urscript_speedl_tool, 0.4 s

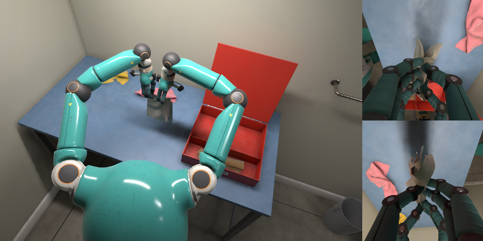R -32 809 745, -15 99 2, -34 -3 -94, 0, tips 0 -6 144, 12 13 144, -12 7 148. L -89 808 767, 13 99 -8, 35 3 94, 0, tips 0 6 145, 12 -7 146, -12 -6 147. Base. Camera 1053, 6 79 61, 100 -7 0

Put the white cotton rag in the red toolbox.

speedl(in_tool([0.000, 0.000, 0.000, 0.00, 0.00, 0.00]), a=5) # right
rq_move(255) # right
set_thumb([0.000, 0.000, 0.000]) # right
set_index([0.000, 0.000, 0.000]) # right
set_middle([0.000, 0.000, 0.000]) # right
speedl(in_tool([0.000, 0.000, 0.000, 0.00, 0.00, 0.00]), a=5) # left
rq_move(254) # left
set_thumb([0.000, 0.000, 0.000]) # left
set_index([0.000, 0.000, 0.000]) # left
set_middle([0.000, 0.000, 0.000]) # left
set_base([-0.029, -0.057, -0.096])
